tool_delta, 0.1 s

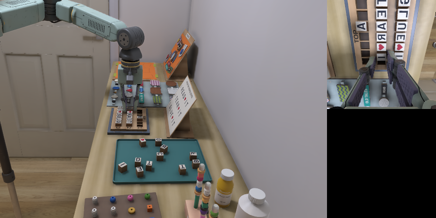R -94 452 929, 0 100 0, -100 0 -8, 24. Base. Camera 493, 3 44 90, 100 -6 0

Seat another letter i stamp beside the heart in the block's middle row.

R500500491500500500509 B500500500
